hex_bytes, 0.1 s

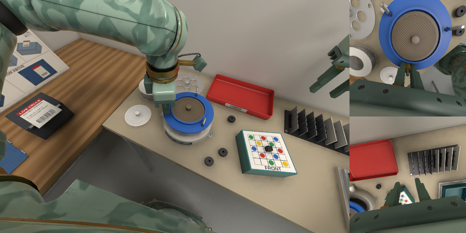R 397 240 249, -1 100 1, 92 1 -38, 37. L -25 305 239, 0 100 1, 6 1 -100, 13. Base. Head 17 56. Camera 407, 0 83 56, 100 0 0

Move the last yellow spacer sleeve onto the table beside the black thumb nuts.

800800800800800800A9A801800757800800800F04800800800800800
